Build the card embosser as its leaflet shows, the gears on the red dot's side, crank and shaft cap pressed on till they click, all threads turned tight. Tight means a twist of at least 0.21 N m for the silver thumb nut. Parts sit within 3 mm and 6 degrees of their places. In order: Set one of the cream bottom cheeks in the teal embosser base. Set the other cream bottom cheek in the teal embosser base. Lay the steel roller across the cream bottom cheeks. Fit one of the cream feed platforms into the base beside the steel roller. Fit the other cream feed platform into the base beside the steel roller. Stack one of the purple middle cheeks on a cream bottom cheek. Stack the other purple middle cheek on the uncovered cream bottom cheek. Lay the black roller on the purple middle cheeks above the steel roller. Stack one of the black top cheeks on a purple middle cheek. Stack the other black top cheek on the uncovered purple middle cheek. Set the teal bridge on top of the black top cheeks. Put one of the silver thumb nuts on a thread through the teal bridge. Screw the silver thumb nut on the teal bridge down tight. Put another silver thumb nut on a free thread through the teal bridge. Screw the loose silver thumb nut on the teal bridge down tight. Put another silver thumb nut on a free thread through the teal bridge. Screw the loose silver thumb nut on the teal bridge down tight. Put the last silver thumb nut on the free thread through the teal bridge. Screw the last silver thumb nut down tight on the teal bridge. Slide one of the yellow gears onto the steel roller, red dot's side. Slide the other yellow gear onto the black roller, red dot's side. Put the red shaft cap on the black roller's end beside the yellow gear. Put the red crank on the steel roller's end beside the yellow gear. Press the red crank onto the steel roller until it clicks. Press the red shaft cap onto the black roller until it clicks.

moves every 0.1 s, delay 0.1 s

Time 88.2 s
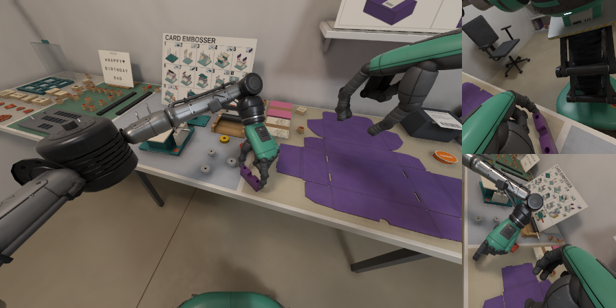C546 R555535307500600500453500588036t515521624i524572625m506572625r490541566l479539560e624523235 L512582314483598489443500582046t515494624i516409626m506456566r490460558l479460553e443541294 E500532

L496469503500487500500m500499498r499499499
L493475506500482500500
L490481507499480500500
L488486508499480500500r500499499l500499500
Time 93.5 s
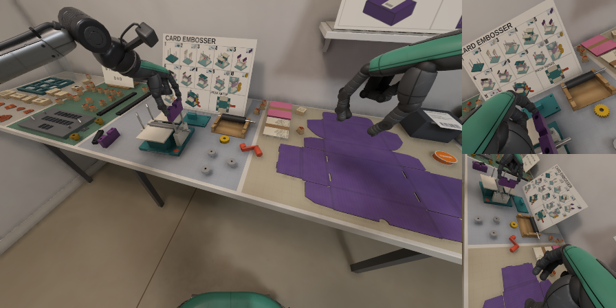C546 R555536307500600500453500588036t515521624i524572625m506572625r490541566l479539560e624524235 L455554358520598498478502402047t515494624i515409626m506455562r490457556l478458551e388526271 E500532

hold
hold
L500501499
L500509499
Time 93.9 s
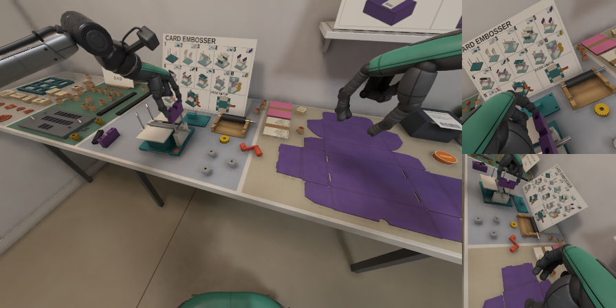C546 R555536307500600500453500588036t515521624i524572625m506572625r490541566l479539560e624524235 L455555358520598497478502402047t515494624i515409626m506455562r490457556l478458551e388526271 E500532

L500518500
L500523500500501501500
L500522500e498504498
L500517499500500500500
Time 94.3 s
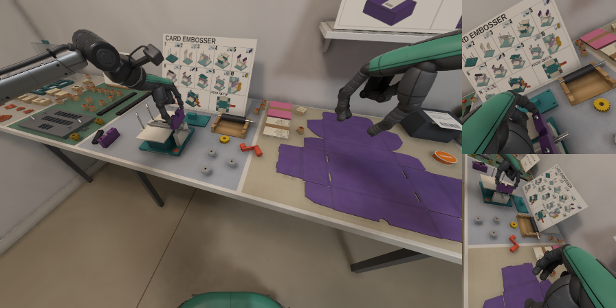C546 R555536307500600500453500588036t515521624i524572625m506572625r490541566l479539560e624524235 L455563358519598497477501403047t515494624i515409626m506455562r490457556l478458551e387529270 E500532

L500510499
hold
L500501500
hold
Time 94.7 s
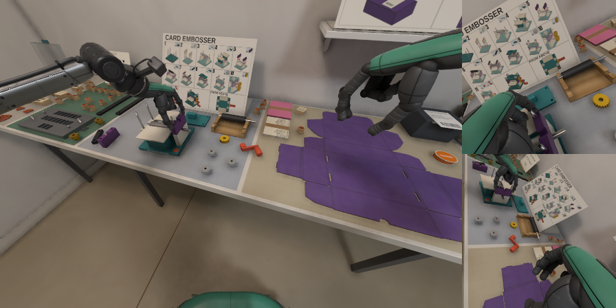C546 R555535307500600500453500588036t515521624i524572625m506572625r490541566l479539560e624523235 L455566358519598497478501403047t515494624i515409626m506455562r490457556l478458551e387529270 E500532

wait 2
Lt501481499i501519500
Lt500494500i500506500
Lt500501500i500499500
Lt500501500i500499500
Lt500502500i500498500
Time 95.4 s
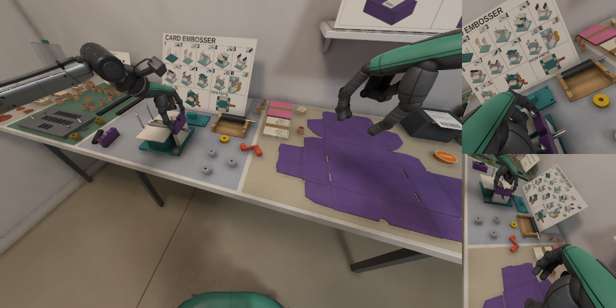C546 R555535307500600500453500588036t515521624i524572625m506572625r490541566l479539560e624523235 L455566358519598497478501403050t515496624i515407625m506455562r490457556l478458551e387529270 E500532

Lt500502500i500498500
Lt500507500i500495500m500500502r500501501l500501501
Lt500510500i500493500m500501506r500500503l500500503
Li500495500m500502507r500502506l500501504
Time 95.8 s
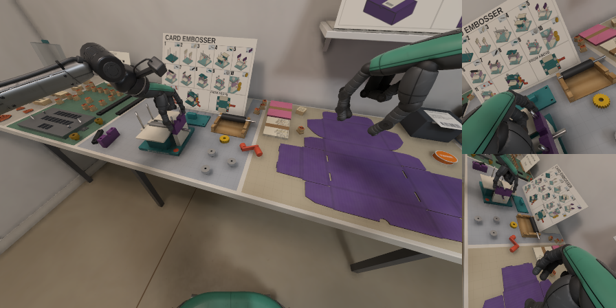C546 R555535307500600500453500588036t515521624i524572625m506572625r490541566l479539560e624523235 L455567358519598497478501403057t515501624i515403625m506455563r490457557l478458551e387529270 E500532

Li500499500m500501507r500501503l501502506
L500498500m500500506r500503504l501502503
L500486500r500502503
L498472500l500500502
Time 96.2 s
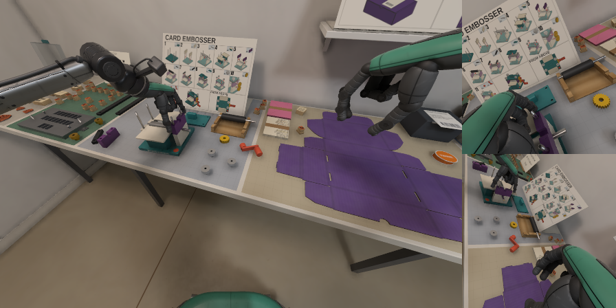C546 R555535307500600500453500588036t515521624i524572625m506572625r490541566l479539560e624523235 L455566358519598497478501403064t515507624i515400625m506457571r490459562l478460557e387529270 E500532

L492461500m500500501r500500502
L483459501m500500501
L468467502501499500500r500499502
L454481502l501501501e488496485
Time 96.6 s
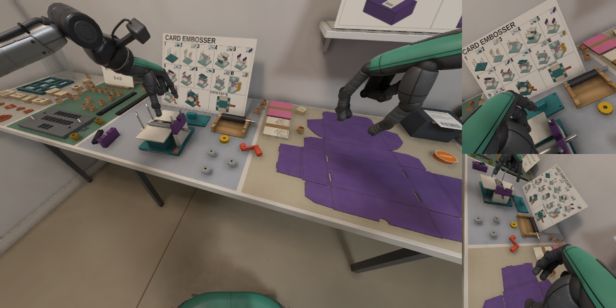C546 R555535307500600500453500588036t515521624i524572625m506572625r490541566l479539560e624523235 L450551358519598497478502402064t515507624i515400625m506457574r490460565l478460559e387526270 E500532

L447494502500499499500e486499481
L446503502500499499500e487502482
L447509502
L448516501500498500500
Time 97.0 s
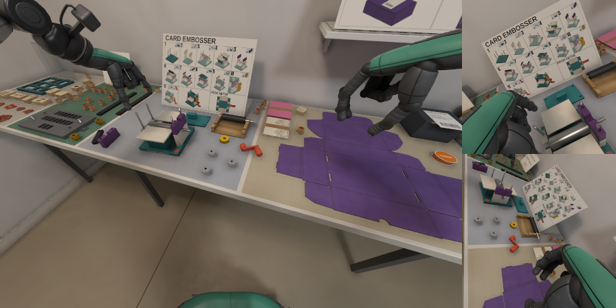C546 R555535307500600500453500588036t515521624i524572625m506572625r490541566l479539560e624523235 L429549360520598499480503402064t515507624i515400625m506457574r490460566l479461560e382525263 E500532

L449519501499498500500
L451523501
L453526501
L454528501499499500500
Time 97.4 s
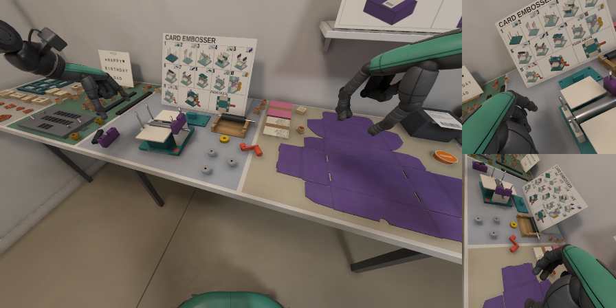C546 R555535307500600500453500588036t515521624i524572625m506572625r490541566l479539560e624523235 L408557360520598498481502402064t515507624i515400625m506457574r490460566l479461560e378528257 E500532

L455529500
L458528500e499504498
L465524500500499500500
L475518500
